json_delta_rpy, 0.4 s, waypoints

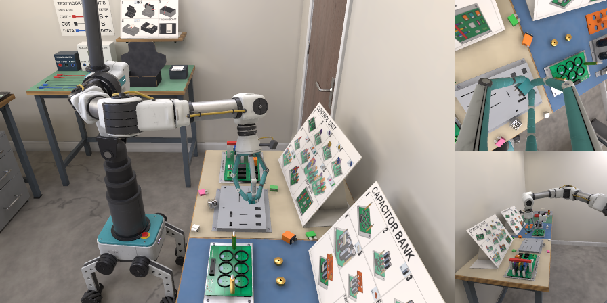R 628 -392 116, 11 -33 -94, -74 -66 14, 18, tips 0 -21 199, 5 3 196, -16 10 199. Base. Camera 651 -1263 799, -10 86 -51, 99 10 -2

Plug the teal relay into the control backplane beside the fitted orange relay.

{"arm": {"position": {"x": -4.8, "y": 97.1, "z": -49.7}, "rotation": {"roll": -5.1, "pitch": -1.5, "yaw": -17.6}, "grip": 0.02, "thumb": {"thumb_x": 0.0, "thumb_y": 10.0, "thumb_z": -2.0}, "index": {"index_x": 0.0, "index_y": -1.0, "index_z": 0.0}, "middle": {"middle_x": 9.7, "middle_y": -14.6, "middle_z": -4.8}}, "base": {"forward": -0.1, "left": 0.0, "turn_left": 0.0}}
